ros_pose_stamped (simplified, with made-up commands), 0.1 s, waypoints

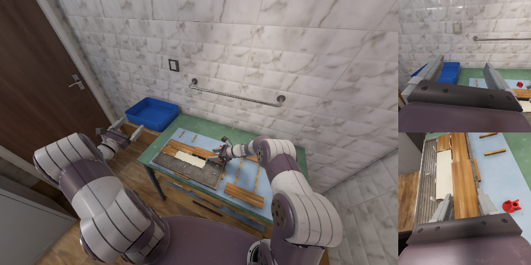R 520 27 85, 19 76 -63, 97 -24 0, 57. L 443 431 333, 98 -16 7, -14 -97 -21, 94. Base. Camera 23 17 757, 70 14 -70, 19 -98 0
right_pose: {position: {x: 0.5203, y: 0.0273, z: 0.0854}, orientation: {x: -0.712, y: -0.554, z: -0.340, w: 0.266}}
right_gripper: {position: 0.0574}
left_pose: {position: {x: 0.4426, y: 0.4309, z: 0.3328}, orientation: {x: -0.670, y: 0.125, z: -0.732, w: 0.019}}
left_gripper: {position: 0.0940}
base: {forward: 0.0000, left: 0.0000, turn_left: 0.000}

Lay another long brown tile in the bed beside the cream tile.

right_pose: {position: {x: 0.5203, y: 0.0268, z: 0.0791}, orientation: {x: -0.713, y: -0.553, z: -0.340, w: 0.265}}
right_gripper: {position: 0.0474}
left_pose: {position: {x: 0.4429, y: 0.4305, z: 0.3328}, orientation: {x: -0.669, y: 0.125, z: -0.732, w: 0.019}}
base: {forward: 0.0000, left: 0.0003, turn_left: 0.000}
